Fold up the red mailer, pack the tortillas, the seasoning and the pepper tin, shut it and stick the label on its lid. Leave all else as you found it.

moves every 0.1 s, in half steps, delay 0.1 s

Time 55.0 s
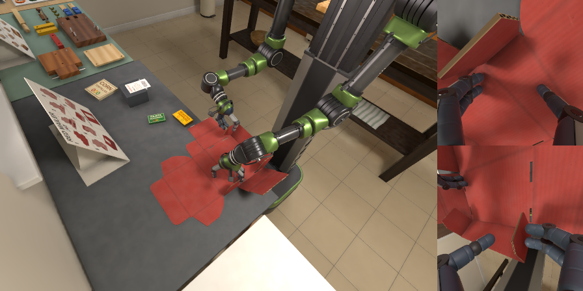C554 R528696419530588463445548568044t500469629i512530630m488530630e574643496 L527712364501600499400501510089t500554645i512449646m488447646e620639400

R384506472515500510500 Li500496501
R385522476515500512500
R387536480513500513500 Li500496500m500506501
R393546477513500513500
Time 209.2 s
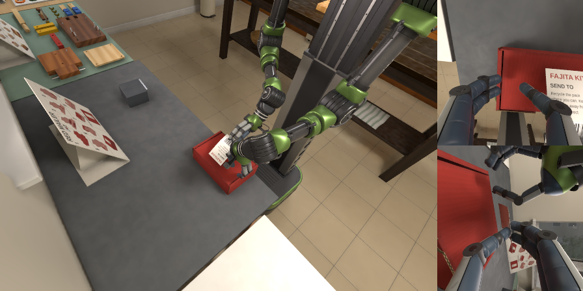C554 R530676387428526436481403483000t500494645i512508647m488507647e573632505 L534685359503600503434500575030t500524646i512477646m488477647e616627392

R500500502
hold
hold
R489514511 L488500521
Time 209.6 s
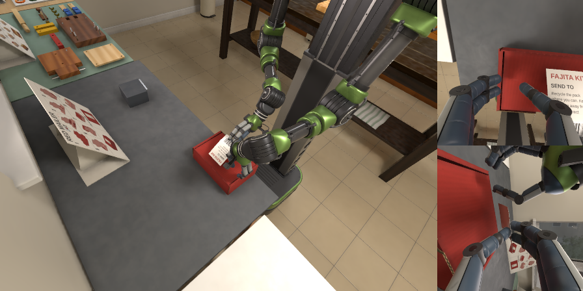C554 R530676387428526436481403483000t500494645i512508647m488507647e573632505 L534685358503600503434500575030t500524646i512477646m488477647e616627392

R480528520500502500500 L474500539
R478540524502502498500 L463502552
R484538522505502493500 L461502554
R493532515512502485500 L462502556
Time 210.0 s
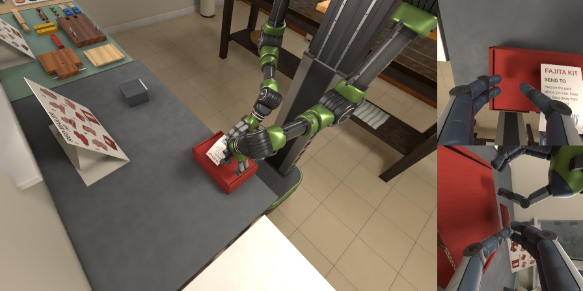C554 R527681390427526437480404483000t500494645i512508647m488507647e573632506 L530685363503600502434500575030t500524646i512477646m488477647e614627393

R501524510522502476500 L463502554
R506518503525500469500 L463504552
R506518501527500467500 L465508552
R502518498529500467500 L465512554
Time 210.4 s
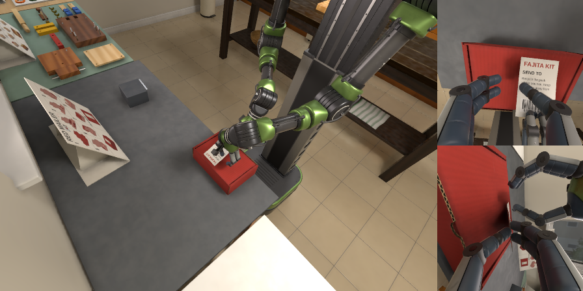C554 R526686392431542441468409472000t500494645i512508647m488507647e574633504 L523686373503600502434500575030t500524646i512477646m488477647e611626395

R500518498527500469500 L471516551
R500512498518500478500 L481512534
R500506500509500489500
hold
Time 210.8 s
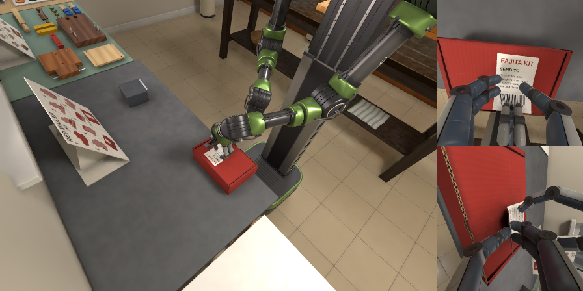C554 R527690392441563449452422459000t500494645i512508647m488507647e573633496 L517689382503600502434500575030t500524646i512477646m488477647e608625397

L502498502
hold
L500498502
hold
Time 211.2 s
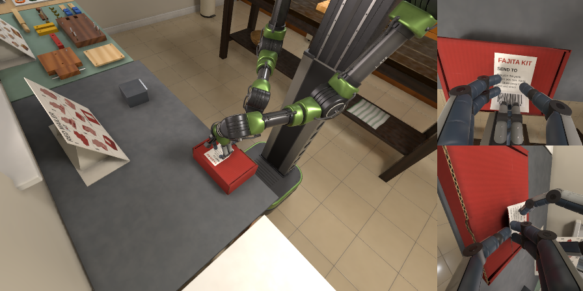C554 R527690392442564450451423458000t500494645i512508647m488507647e572633496 L517689382503600502434500575030t500524646i512477646m488477647e608625397

hold
L500498502
R502498502
hold
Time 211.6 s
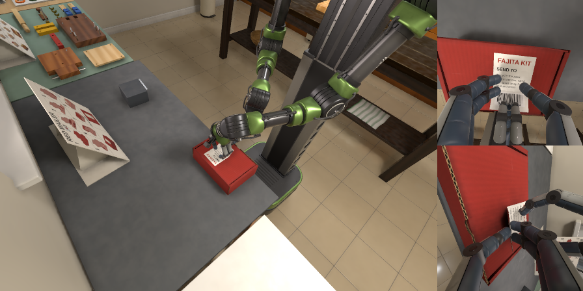C554 R527690392442564450451423458000t500494645i512508647m488507647e572633496 L516689382503600503434500575030t500524646i512477646m488477647e607625397

hold
R506498501 L502502502
R512498503 L502506502
R517500504 L504508504
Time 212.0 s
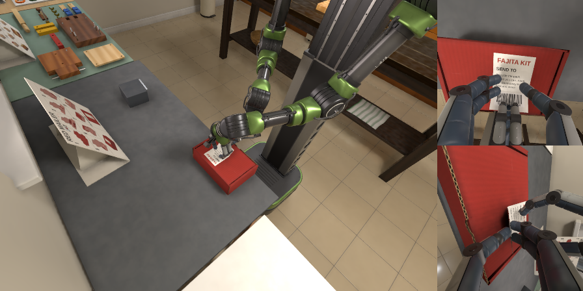C554 R527690392442564450451423458000t500494645i512508647m488507647e572633496 L516689382503600503434500575030t500524646i512477646m488477647e607625397

R517500504 L504508504
L504506502
hold
hold
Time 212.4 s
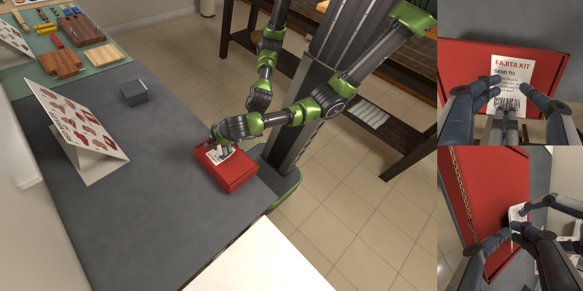C554 R529690392442564450451423458000t500494645i512508647m488507647e573633497 L517690383503600503434500575030t500524646i512477646m488477647e608626397

hold
hold
Ri500494498m500496499
R504498502 L504498502
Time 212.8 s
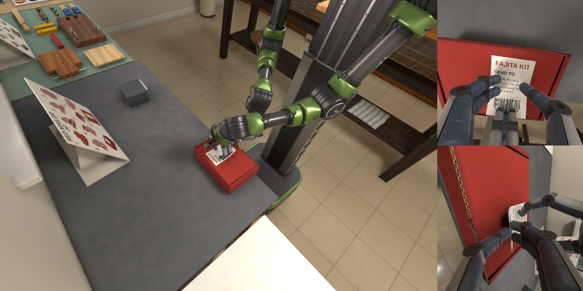C554 R529690392442564450451423458000t500494645i512508647m488507647e573633497 L516691383503600503434500575030t500524646i512477646m488477647e608625397

hold
hold
hold
R502498500t500504498i500496498m500497499
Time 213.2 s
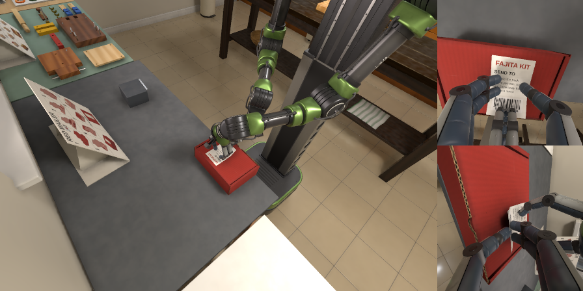C554 R529690392442564450451423458000t500494646i512508647m488507647e573633497 L517691383503600503434500575030t500524646i512477646m488477647e608626397

R500498500t500501499i500498499m500499499
R498498498t500499500i500501500m500501500
R498498498t500498500i500502500m500503500 L502500502
Rt500497500i500504500m500504500 L504508502500502500500
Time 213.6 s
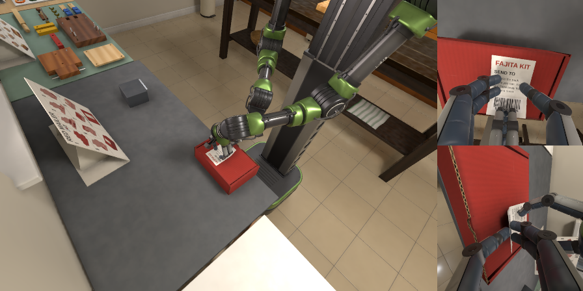C554 R529690392442564450451423458000t500493645i512508647m488508647e573633497 L517691383503600503434500575030t500524646i512477646m488477647e608626397

Rt500495500i500505500m500505500 L504518504
Rt500490500i500507500m500507500 L504524504500504500500
Rt500490500 L505522506
Rt500492500 L504518504i500500501
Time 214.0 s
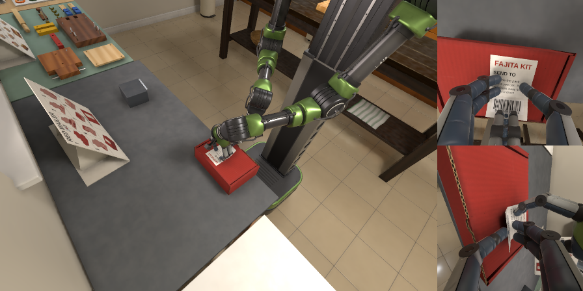C554 R529690392442564450451423458009t500487646i512513647m488513647e573633496 L517693383503600503435500576030t500524646i512477646m488477647e608625397

Rt500496499 L504516504500502500500
hold
Rt500500499
Rt500501499
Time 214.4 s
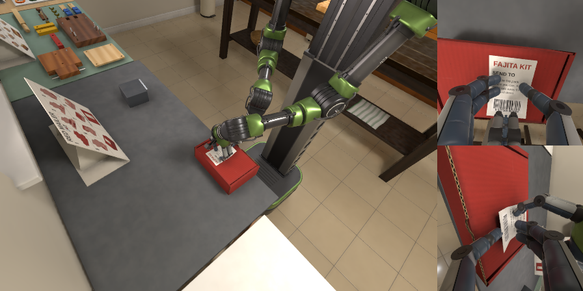C554 R529690392442564450452423458020t500479646i512516647m488516647e572633496 L517693383502600502436500577030t500523645i512477646m488477646e607625397

Rt500502500
R500498502t500503500 Li500501502
R502498502t500503500
R505498506t500503500
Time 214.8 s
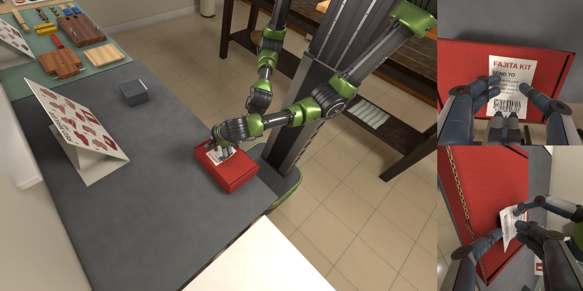C554 R529690392442564450451423458019t500480645i512516647m488516647e572633496 L517693383502600502436500577030t500523645i512477646m488477646e607625397

R511498511 Lt500502501
R516498514 Lm500500501
R520498518t500502499
R525496524
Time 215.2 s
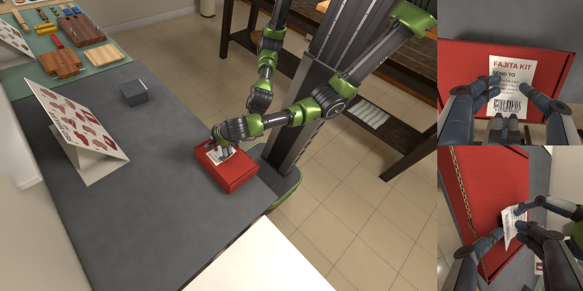C554 R529690392442564450452423459018t500482646i512516647m488516647e573633497 L517693383503600502436500577030t500524645i512477646m488477647e608626397

R529494525
R531490527 Li500498502
R527490523 Lm500499500
R518494514t500499501 Li500497502
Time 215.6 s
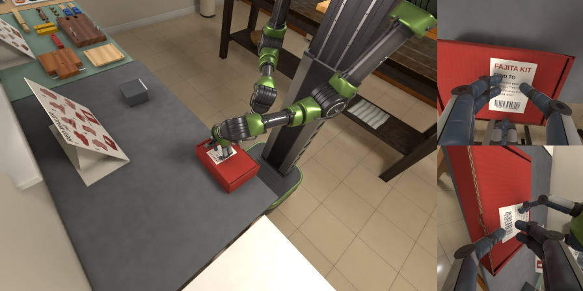C554 R534689397442564450452423458016t500484645i512516647m488516647e573633501 L517693383502600502436500577029t500524646i512479646m488478647e607625397

R509498507 Lt500501500
Rt500499500
Li500496502
hold
Li500495502
Lm500499500
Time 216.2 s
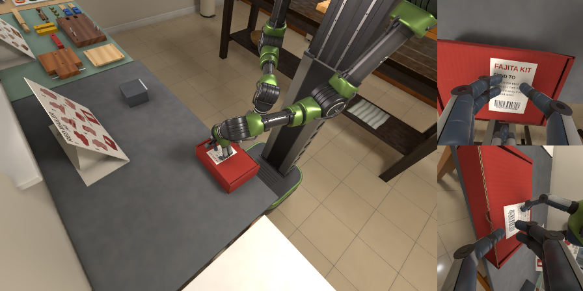C554 R536689399442564450451423458017t500483645i512516647m488516647e574633504 L517693383502600502436500577029t500524645i512479646m488477646e607625397

R498500500
R496500498 Li500494503
Lm500499501
Lt500501501
hold
Li500493503
hold
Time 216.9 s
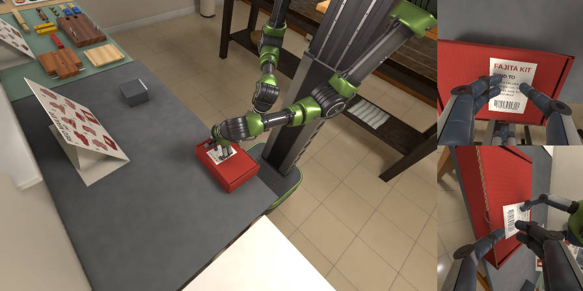C554 R536689398442564450451423458017t500483645i512516647m488516647e574633504 L517693383502600502436500577029t500524646i512478646m488477647e607625397

R496492517 L508510503
R484480544 L513496509502504500500m500499500
R473468571500502500500 L522488518i500492502
R469464586500504500500 L531486525i500493502
R469464590 L537488530t500500499i500499500m500501500
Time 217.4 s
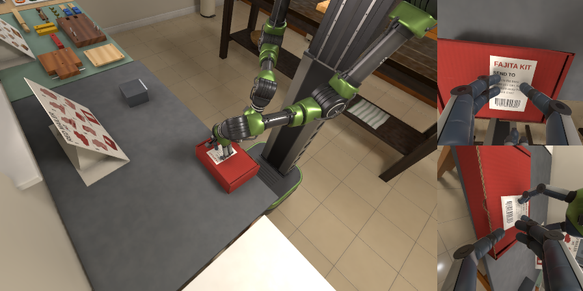C554 R533686404442564450451424458017t500483645i512516647m488516647e575632509 L518692384502600502437500578032t500525646i512474648m488476647e609626398

R469468590500504502500 L540492532i500504499
R469470588500504502500 L539500530i500505498
R467472588500504502500 L533508525
R473478571500504502500 L524514516i500502499
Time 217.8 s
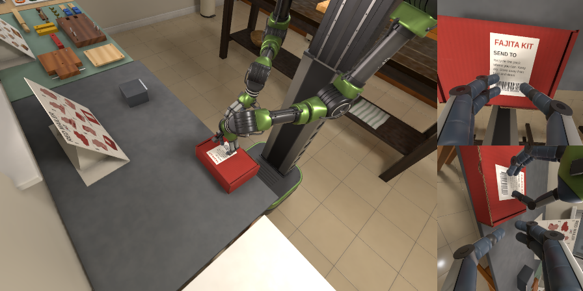C554 R527680421441564451450423459017t500483645i512516647m488516647e582629521 L525691390502600502438500578032t500525645i512475648m488477647e617629401

R484488542 L513518509
L506516503
L504510502
L498506496
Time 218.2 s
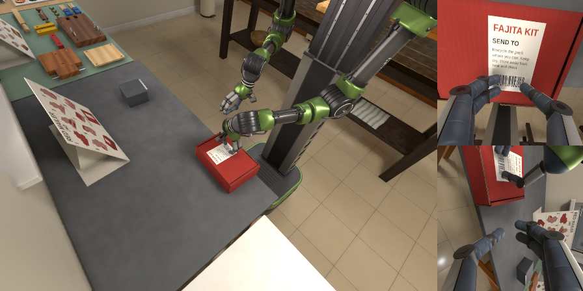C554 R523677430440564452450423460017t500483645i512516647m488516647e589626525 L528694392502600502438500578031t500525645i512476646m488477647e619630402

L485504488
L471504477
L465504471t500500501i500500501
L465504470
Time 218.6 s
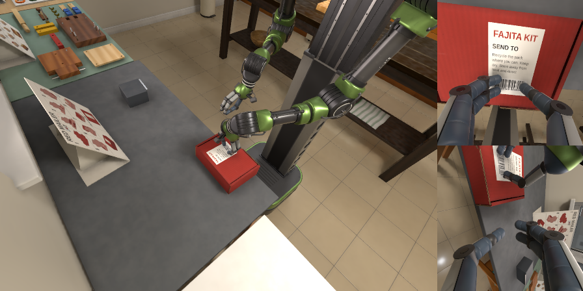C554 R523677430440564452450423460017t500483645i512516647m488516647e589626525 L525694390502600502438500578030t500524645i512478646m488477647e617629401

R500500500 L465504471i500498502
L467504471m500499500
L467504471i500497502
L467504469
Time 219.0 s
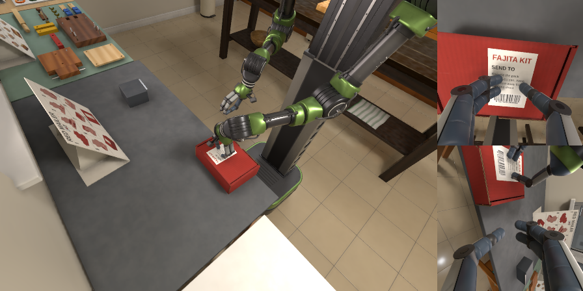C554 R523677430440564452450423460017t500483645i512516647m488516647e589626526 L519693385502600502438500578028t500524646i512479646m488477647e609626398

L465504470i500496502
L471506475i500495502
L484506484
L495496492t500500499
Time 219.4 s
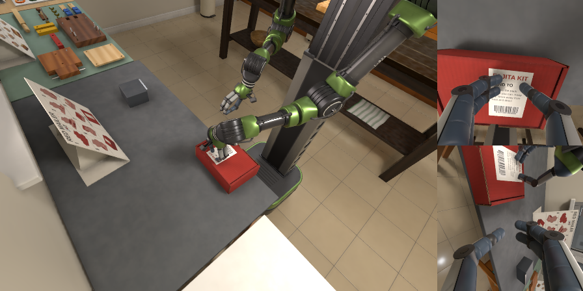C554 R523677430440564452450423460017t500483645i512516647m488516647e589626526 L513693381503600502438500578029t500524646i512479646m488477647e602623395

L502476498i500494502
L502466500
L502472500i500500499
Lt500500501i500502499
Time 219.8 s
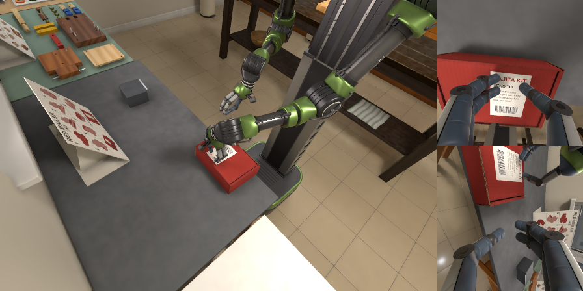C554 R523677430440564452450423460017t500483645i512516647m488516647e589626526 L512690379502600502438500578031t500524645i512474648m488477647e602623394

Li500503499
hold
hold
hold
